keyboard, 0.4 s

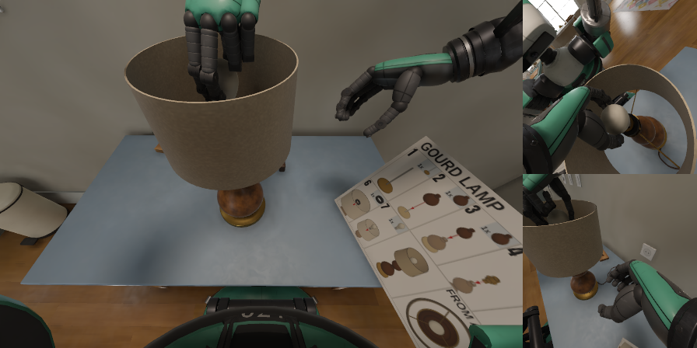R 177 203 276, -47 81 -34, -57 1 82, 47, tips 15 16 124, 21 78 125, 4 78 125, -13 78 122, -27 80 110. L -59 126 269, -3 100 5, 22 -4 97, 56, tips 16 -8 124, 24 -80 125, 7 -77 125, -10 -43 56, -22 -42 51. Base. Head 0 45. Camera 550, 0 80 60, 100 0 0

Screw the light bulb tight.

L> a3 f1 w4 q44 z7 thumb -1 -1 0 index 0 -2 0 middle 0 -5 0 ring 0 2 7 little 0 1 6
